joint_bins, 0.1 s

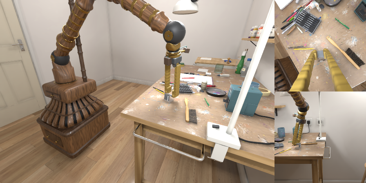R joints -84 48 73 17 61 -78, 52 1044 58, -25 1 -97, 44 89 -11, 31. Camera 741 1179 352, -81 -43 -40, -47 88 0

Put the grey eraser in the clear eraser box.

129 129 128 129 128 127 48
